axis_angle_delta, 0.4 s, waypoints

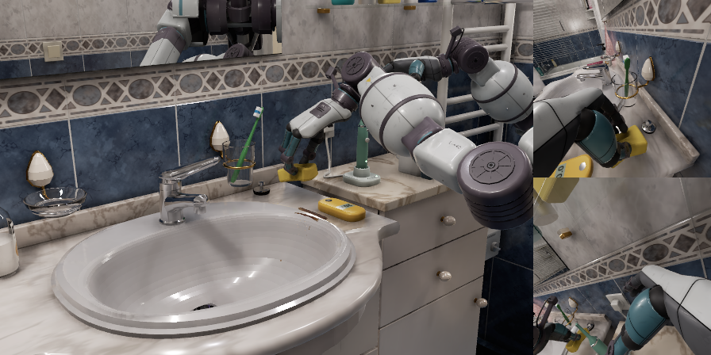R 603 -299 1078, 56 67 -48, 78 -62 5, 119, tips 21 -14 152, 30 130 154, 6 130 155. L 821 -50 947, 25 -24 -94, -70 -72 0, 21, tips 22 -37 152, 30 -76 153, 6 -80 154. Camera 724 1259 1312, 12 -95 -29, -99 -12 -2

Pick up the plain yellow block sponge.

right position: 0.0 0.0 0.0; rotation: -0.71 0.48 -0.52 0.1
left position: 0.0 9.5 -0.1; rotation: 0.26 0.28 0.92 2.5; gripper: 2.0; thumb: -0.1 0.0 0.1; index: 0.0 -0.1 0.1; middle: 0.0 0.2 0.0
